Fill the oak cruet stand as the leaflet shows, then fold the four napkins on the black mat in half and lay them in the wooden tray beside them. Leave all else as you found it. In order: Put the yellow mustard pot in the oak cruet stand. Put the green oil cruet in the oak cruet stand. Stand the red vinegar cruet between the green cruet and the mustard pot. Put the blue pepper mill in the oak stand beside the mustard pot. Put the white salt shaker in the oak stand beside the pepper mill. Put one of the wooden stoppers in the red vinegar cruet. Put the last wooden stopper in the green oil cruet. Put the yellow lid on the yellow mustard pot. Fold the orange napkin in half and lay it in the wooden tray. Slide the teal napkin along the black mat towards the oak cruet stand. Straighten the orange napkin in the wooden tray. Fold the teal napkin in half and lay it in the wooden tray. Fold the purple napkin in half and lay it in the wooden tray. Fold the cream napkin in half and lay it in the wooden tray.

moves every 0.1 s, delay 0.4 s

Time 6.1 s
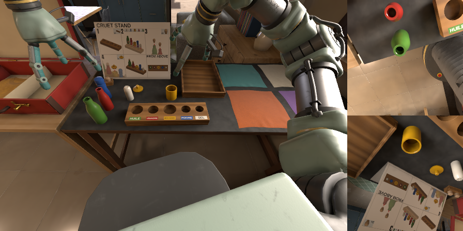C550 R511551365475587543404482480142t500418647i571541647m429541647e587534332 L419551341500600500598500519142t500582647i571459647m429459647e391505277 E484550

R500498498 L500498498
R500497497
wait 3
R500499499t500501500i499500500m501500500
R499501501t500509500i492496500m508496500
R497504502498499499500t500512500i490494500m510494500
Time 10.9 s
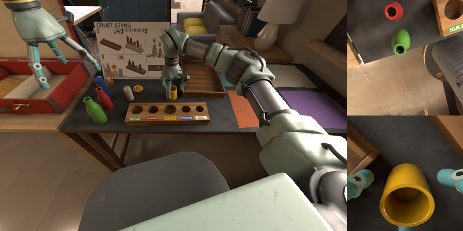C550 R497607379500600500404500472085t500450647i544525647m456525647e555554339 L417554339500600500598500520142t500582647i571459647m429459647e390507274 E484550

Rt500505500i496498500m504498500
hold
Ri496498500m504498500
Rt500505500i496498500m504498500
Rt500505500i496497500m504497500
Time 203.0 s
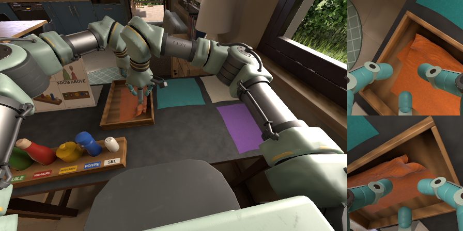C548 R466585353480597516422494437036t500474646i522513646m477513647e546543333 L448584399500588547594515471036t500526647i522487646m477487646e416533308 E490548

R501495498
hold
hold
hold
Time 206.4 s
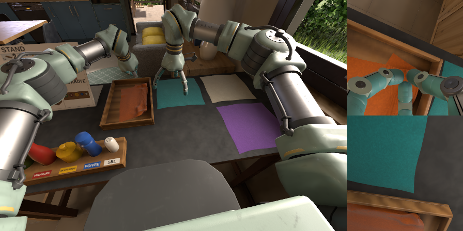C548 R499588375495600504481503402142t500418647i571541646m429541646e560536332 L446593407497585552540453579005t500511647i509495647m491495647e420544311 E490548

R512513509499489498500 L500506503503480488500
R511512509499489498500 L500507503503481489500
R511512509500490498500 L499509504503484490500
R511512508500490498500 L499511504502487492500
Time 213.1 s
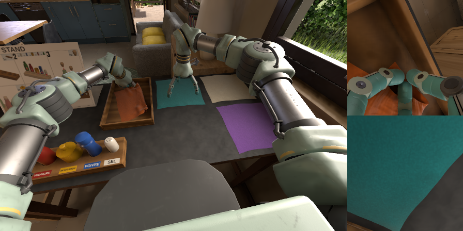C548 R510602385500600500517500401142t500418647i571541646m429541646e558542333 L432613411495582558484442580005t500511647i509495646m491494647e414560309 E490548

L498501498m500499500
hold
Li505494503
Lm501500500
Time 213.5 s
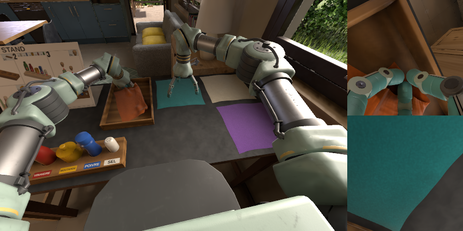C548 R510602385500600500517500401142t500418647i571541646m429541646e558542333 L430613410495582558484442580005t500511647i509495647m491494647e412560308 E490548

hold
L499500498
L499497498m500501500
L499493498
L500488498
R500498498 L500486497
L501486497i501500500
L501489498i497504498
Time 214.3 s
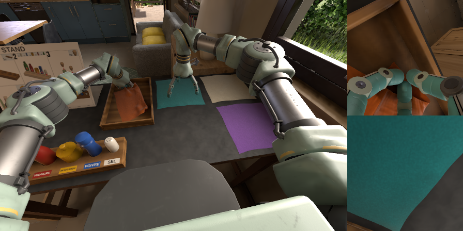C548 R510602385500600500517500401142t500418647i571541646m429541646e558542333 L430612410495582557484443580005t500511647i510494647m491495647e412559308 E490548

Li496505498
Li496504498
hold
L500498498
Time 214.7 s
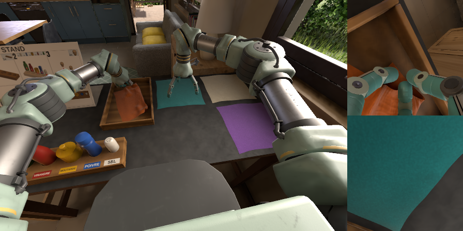C548 R510602385500600500517500401142t500418647i571541646m429541646e559542333 L430609409495582557484443580009t500511647i513490649m491495647e412557308 E490548

R500499498
Lt500504500i503498500m496498500
L500497497t500512500i511494500m489494500
L500496495499500500500t500518500i516491500m484491500
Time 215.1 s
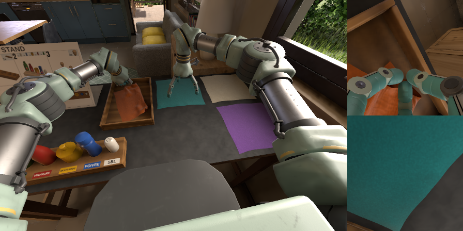C548 R510602385500600500517500401142t500418647i571541646m429541646e559542333 L430608410495582557484443580005t500511647i509495647m491495647e412557308 E490548

L500493493498500501500t500514500
L500491490497500502500
L500489487496500502500
L499490484495500502500
L500491482494500501500e497495499
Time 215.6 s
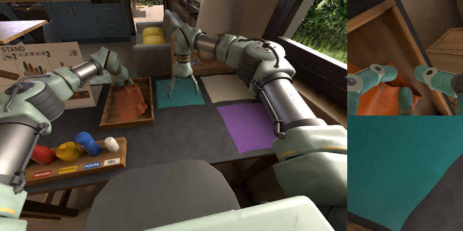C548 R510602385500600500517500401142t500418647i571541646m429541646e559542333 L430607409495582557484443581035t500527647i522487647m478488647e411556308 E490548

L500494480494500501500
L500496481494500501500
L500498482495500501500
L500498486
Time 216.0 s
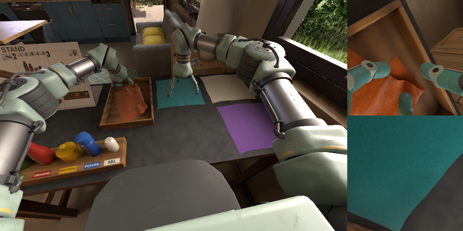C548 R510602385500600500517500401142t500418647i571541646m429541646e559542333 L430605405493585553485447584042t500529647i525485647m475486647e409553307 E490548

L500498490497500500500
L500498494
hold
hold
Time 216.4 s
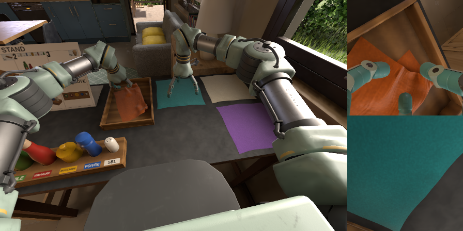C548 R510602385500600500517500401142t500418647i571541646m429541646e559542333 L430604399492588548485452586042t500529647i525485647m475486647e407551306 E490548

hold
hold
hold
L501499499
hold
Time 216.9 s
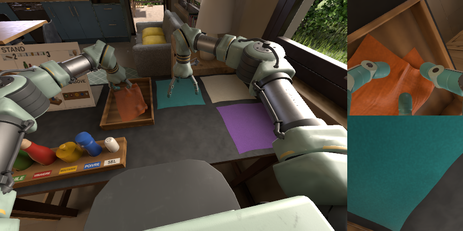C548 R510602385500600500517500401142t500418647i571541646m429541646e559542333 L430604398493588546485453587042t500529647i525485647m475486647e406551305 E490548

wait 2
L501499499
L501500500
L501502501
L500504503
L500507504
L500508505
L501509505
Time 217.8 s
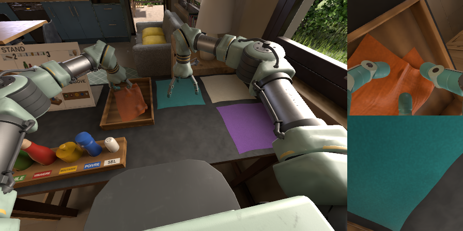C548 R510602385500600500517500401142t500418647i571541646m429541646e559542333 L430605399493588546485453587042t500529647i525485647m475486647e407551306 E490548

L501509504
L501508503
L501506502
L500505500
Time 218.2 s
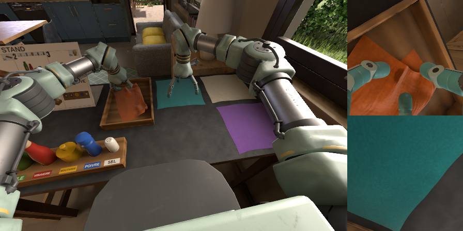C548 R510602385500600500517500401142t500418647i571541646m429541646e559542333 L430607400493589546485453587042t500529647i525485647m475486647e409553307 E490548

L500504499
L500504498
L500503498
hold
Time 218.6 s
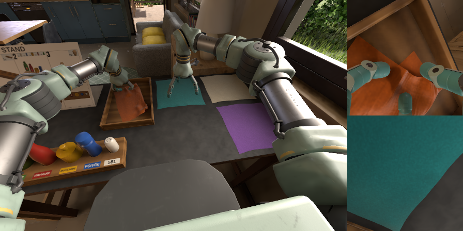C548 R510602385500600500517500401142t500418647i571541646m429541646e559542333 L430610402493589546485453587042t500529647i525485647m475486647e411555308 E490548

hold
L500500498
hold
L500500499i500499500m500499500
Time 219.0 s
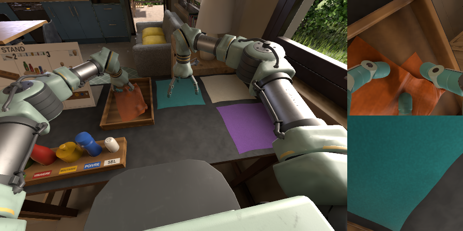C548 R510602385500600500517500401142t500418647i571541646m429541646e559542333 L430612402493588546485453587042t500529647i525486647m475486647e411556308 E490548

hold
Li500499500
hold
Li500499500
Lt500495500i496502500m504502500
L500500498
L501500497t500495500m504502500
Lt500497500i496502500m504501500
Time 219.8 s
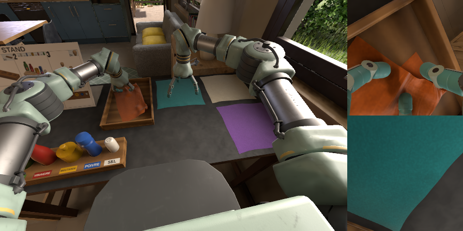C548 R510602385500600500517500401142t500418647i571541646m429541646e558542333 L430612402493588546485453587041t500529647i525486646m475486646e411556308 E490548

L500500496t500496499i496502499m504502499
Lt500494498i493503498m507503498
L500500497t500494498i494503498m507503498
Lt500502501i501499501m499499501
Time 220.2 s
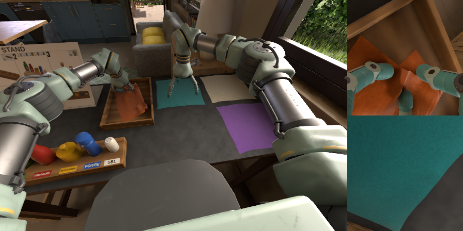C548 R510602385500600500517500401142t500418647i571541646m429541646e558542333 L430612402493588546485453587031t500523647i521489646m479489646e411556308 E490548

L501498498
hold
hold
Li502498501m497498501
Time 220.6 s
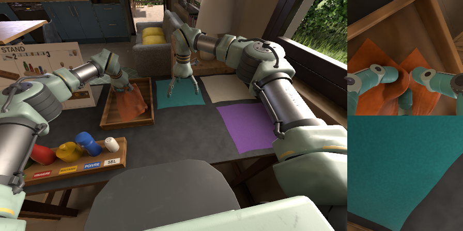C548 R510602385500600500517500401142t500418647i571541646m429541646e559542333 L430613401493589546485453587019t500518645i515491645m485491645e410556307 E490548

Lt500497500i500500501m500500501
Lt500494500i497501501m503501501
L501500497
Lt500496500i496502500m504502500
Lt500496498i495502498m505502498
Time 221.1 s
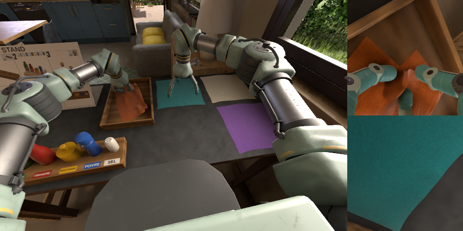C548 R510602385500600500517500401142t500418647i571541646m429541646e559542333 L430612401493588546485453587026t500522647i518490646m482490646e410556307 E490548

L500500497t500499500i498501500m502500500
L500500497
Lt500499500i499500500m501500500
Lt500495498i494503497m506503497
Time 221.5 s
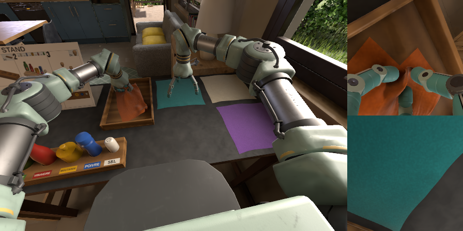C548 R510602385500600500517500401142t500418647i571541646m429541646e558542333 L430613401493588546485453587016t500516647i514492646m486492646e410556307 E490548

Lt500496498i495502498m505502498
Lt500498499i497501499m502501499
Li500499501m499499501
Lt500501501i501499501
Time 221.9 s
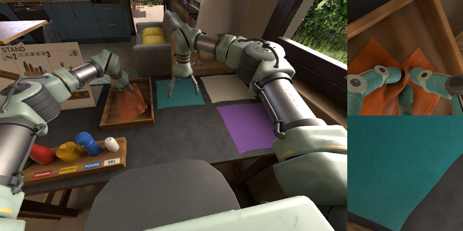C548 R510602385500600500517500401142t500418647i571541646m429541646e558542333 L430613401493588546485453587011t500514646i512494646m488494645e409556307 E490548

Li502499501m499499501
Lt500499500i499500500m501501500
Lt500497499i496502498m504502498
L500499497t500496499m505503498
Lt500497499i496502498
L501499496t500497499i496502498
Lm504502498
L501500497
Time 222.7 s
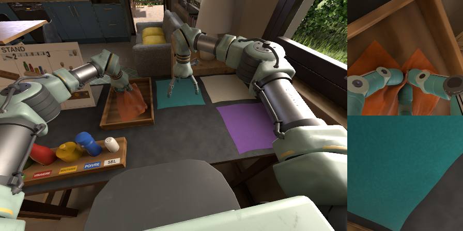C548 R510602385500600500517500401142t500418647i571541646m429541646e559542333 L430613401493588546485453587006t500511645i509495645m491495645e409556307 E490548

Li495502498
hold
hold
L500498498t500496498i494503497m506502497
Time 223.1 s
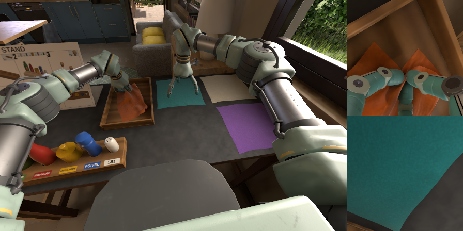C548 R510602385500600500517500401142t500418647i571541646m429541646e559542333 L430613400493588546485453587004t500510645i510495645m491496645e409556307 E490548

L500497499t500494497i492504496m508503496
L500495499i491504496m508504496
L501492499
L501490499m508503496
L502488500i491504495
L502488500t500494497
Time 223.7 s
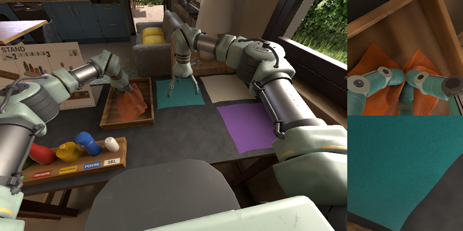C548 R510602385500600500517500401142t500418647i571541646m429541646e558542333 L430613400493588546485453587003t500509645i509496645m492496644e409556307 E490548

L503488501501500500500
L504489502
L506489503
L506490504501500500500
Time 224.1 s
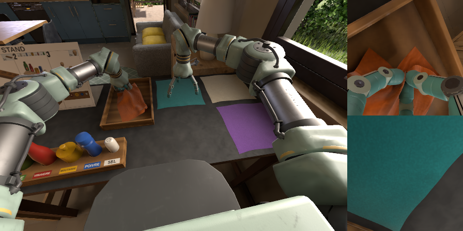C548 R510602385500600500517500401142t500418647i571541646m429541646e559542333 L431610400492588546485453587003t500509645i509496645m492497644e409555307 E490548

L506490504
L505491504
L505492503501500500500
L504494502
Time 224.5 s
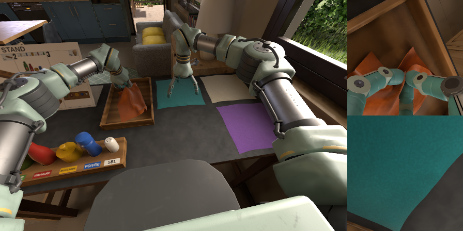C548 R510602385500600500517500401142t500418647i571541646m429541646e559542333 L432607402493588547485453587002t500509645i509496645m492497644e411553308 E490548

L503495501
hold
hold
hold
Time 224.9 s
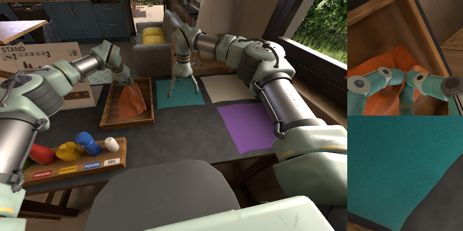C548 R510602385500600500517500401142t500418647i571541646m429541646e559542333 L434605403493588547485452587002t500509645i509496645m492497644e413552309 E490548

hold
L501499499
L501499499501500500500
L503500500
L505501502502500500500
L507502503502500500500
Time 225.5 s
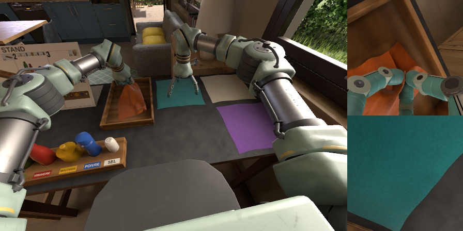C548 R510602385500600500517500401142t500418647i571541646m429541646e559542333 L434604404493588548485452586002t500509645i509496645m492497644e414552309 E490548

L508503504503500500500
L508504504503500500500
L508504504503500500500
L508504504503500500500
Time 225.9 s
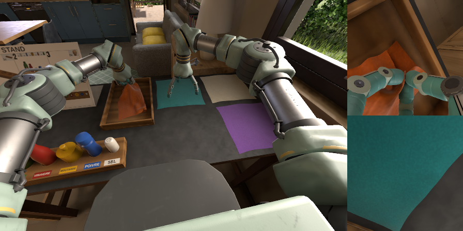C548 R510602385500600500517500401142t500418647i571541646m429541646e559542333 L435605405493587549485450586002t500509645i509496645m492497644e415552309 E490548

L508504504
L508505503502500500500
L509505502
L509506501
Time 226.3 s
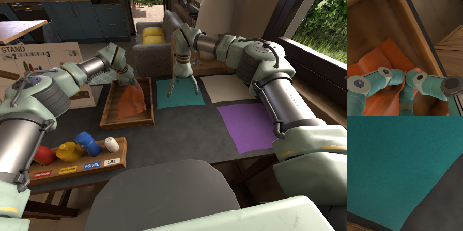C548 R510602385500600500517500401142t500418647i571541646m429541646e559542333 L438607407493585552485448584002t500509645i509496645m492497644e417554310 E490548

L508506501501500500500
L507506501
L507505501
L506503500501500500500
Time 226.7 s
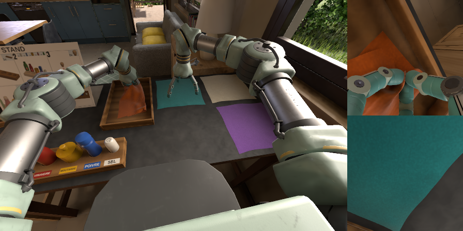C548 R510602385500600500517500401142t500418647i571541646m429541646e558542333 L441609408493585553485447583002t500509645i509496645m492497644e419556311 E490548

hold
L501500498
hold
L500499498
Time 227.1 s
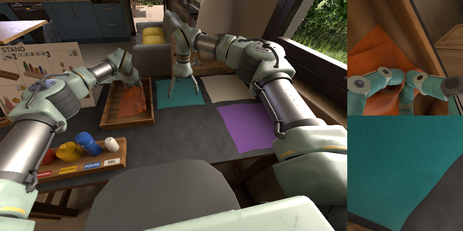C548 R510602385500600500517500401142t500418647i571541646m429541646e558542333 L443611409493584553485446583002t500509645i509496645m492497644e422557311 E490548

hold
hold
hold
Lt500497498i493503496m506502497
Lt500505500i501498499m498497500
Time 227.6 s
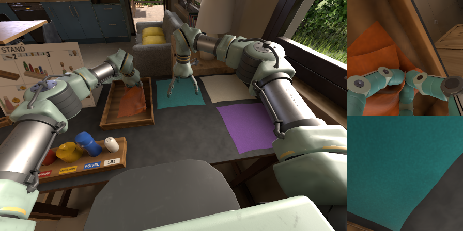C548 R510602385500600500517500401142t500418647i571541646m429541646e558542333 L443612409493584554485446583002t500509645i509496645m492497644e422557311 E490548

Lt500514501i510493501m489492502
Lt500516502i513491502m486490503
Lt500513502m487492502
Lt500506501
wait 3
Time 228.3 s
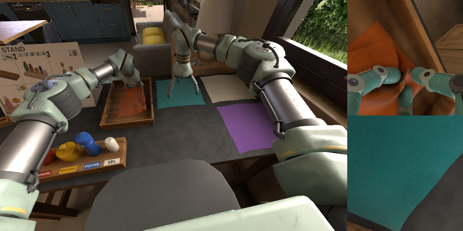C548 R510602385500600500517500401142t500418647i571541646m429541646e558542333 L443612409493584554485446583027t500522646i518489646m482490646e422557311 E490548

L500498498
hold
hold
L500497498
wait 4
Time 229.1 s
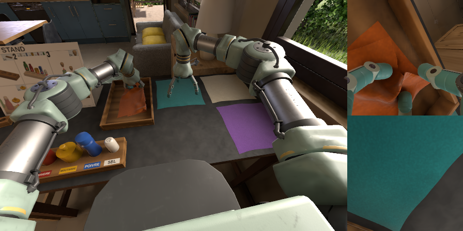C548 R510602385500600500517500401142t500418647i571541646m429541646e558542333 L443611409493584554485446583036t500526647i523487647m477487646e422557311 E490548

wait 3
L500496498
L500494498
L500491497
L500488497
L500484496
L500482494
